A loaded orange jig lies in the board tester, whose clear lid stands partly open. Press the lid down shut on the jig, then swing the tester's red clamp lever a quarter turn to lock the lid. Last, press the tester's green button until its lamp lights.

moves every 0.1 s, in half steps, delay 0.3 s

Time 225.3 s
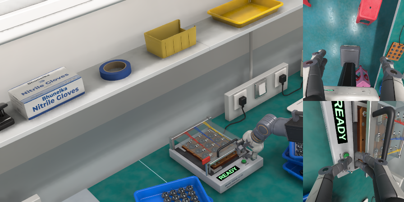C532 R557814632468585542449447568006t500488645i512511646m488511646e593753588 L582724416500600499440500580126t500575645i512426647m488426647e605673421

R501516498
R501514498
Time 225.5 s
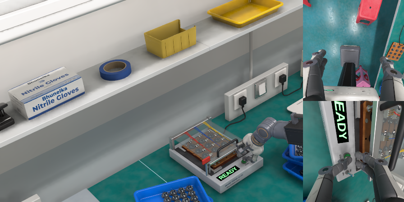C532 R557818633468585543449447568006t500488645i512511646m488511646e593757589 L582724416500600499440500580126t500575645i512426647m488426647e605673421

R500512500t500495502
R499508502t500493503
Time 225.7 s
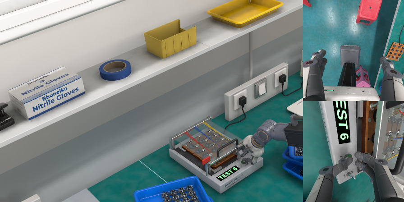C532 R557820632468585543449447568003t500491644i512511646m488511646e593759589 L582724416500600499440500580126t500575645i512426647m488426647e605673421

Rt500490504
Rt500489505
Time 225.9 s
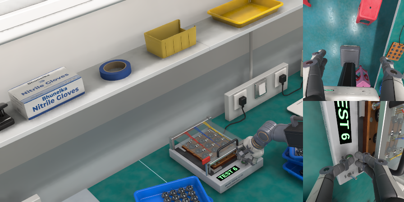C532 R557820632468585543449447567000t500494642i512511646m488511646e593760589 L582724416500600499440500580126t500575645i512426647m488426647e605673421

Rt500488506
R501490498t500487506
R505464494496500498500t500485506
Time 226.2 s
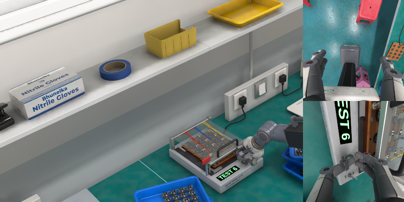C532 R557821632468585543449447567000t500494642i512511646m488511646e593760589 L582725416500600500440500580126t500575645i512426647m488426647e605673421

R511432487492500494500t500476504i500509500m500509500
R517406479487500489500t500473501i500514500m500514500
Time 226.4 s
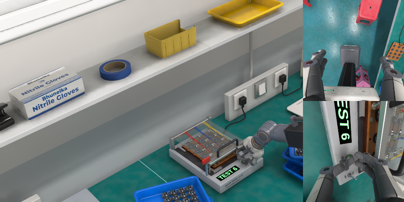C532 R557820632468584543449446567000t500494643i512511646m488511646e593760589 L582725416500600500440500580126t500575645i512426647m488426647e605673421

R520400474484500487500t500489498
R520410474482500487500t500502497
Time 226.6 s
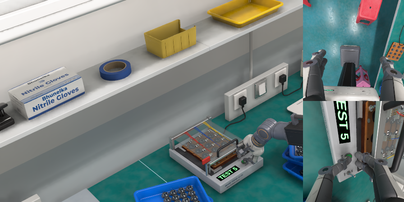C532 R558816632469585542449448568011t500483647i512511646m488511646e593758589 L582725416500600499440500580126t500575645i512426647m488426647e605673421

R517426479483500489500t500508498
R513440482487500491500
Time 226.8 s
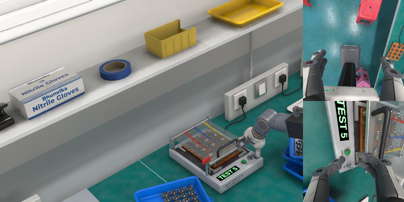C532 R559807629473589538446454570036t500467648i512520646m488520646e593749589 L582724416500600499440500580126t500575645i512426647m488426647e605673421

R509458487490500493500t500503500
R505476494
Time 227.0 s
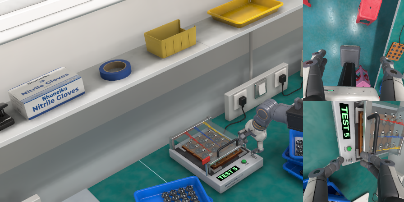C532 R561798627477592532444460573037t500470646i512524646m488524646e593740589 L582724416500600499440500580126t500575645i512426647m488426647e605673421

hold
hold
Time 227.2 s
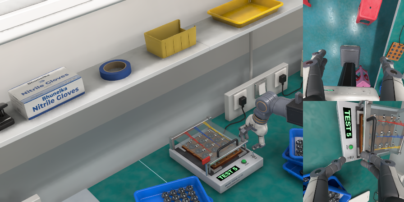C532 R563793625479594528443465575035t500473645i512525646m488525646e593734590 L582724416500600499440500580126t500575645i512426647m488426647e605673421

hold
hold
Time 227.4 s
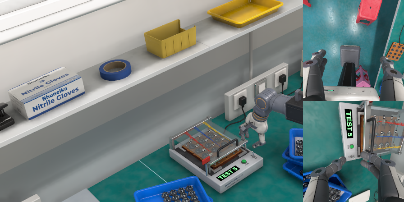C532 R563791625480594527443467575034t500474645i512525646m488525646e592732590 L582724416500600499440500580126t500575645i512426647m488426647e605673421

hold
R503496499
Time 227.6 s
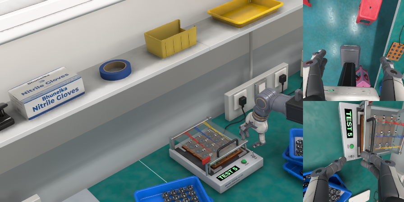C532 R563791625480594526443467575034t500474645i512525646m488525646e592731590 L582724416500600499440500580126t500575645i512426647m488426647e605673421

hold
hold
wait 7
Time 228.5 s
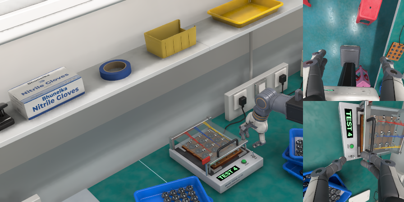C532 R563791625480594527443467575034t500474645i512525646m488525646e593731590 L582724416500600499440500580126t500575645i512426647m488426647e605673421

hold
hold
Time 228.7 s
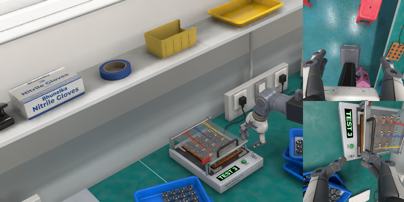C532 R563791625480594527443467575034t500474645i512525646m488525646e593731590 L582724416500600499440500580126t500575645i512426647m488426647e605673421

hold
hold
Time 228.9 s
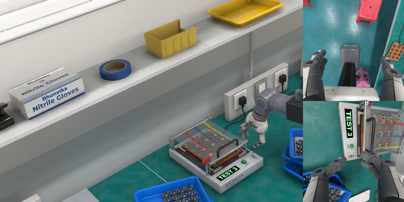C532 R563791625480594527443467575034t500474645i512525646m488525646e593731590 L582724416500600499440500580126t500575645i512426647m488426647e605673421

hold
hold
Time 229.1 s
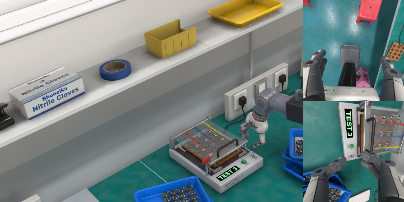C532 R563791625480594527443467575034t500474645i512525646m488525646e593731590 L582724416500600499440500580126t500575645i512426647m488426647e605673421

hold
hold
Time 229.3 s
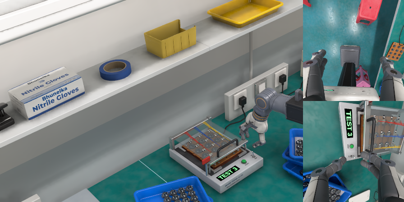C532 R563791625480594527443467575034t500474645i512525646m488525646e593731590 L582724416500600499440500580126t500575645i512426647m488426647e605673421

done
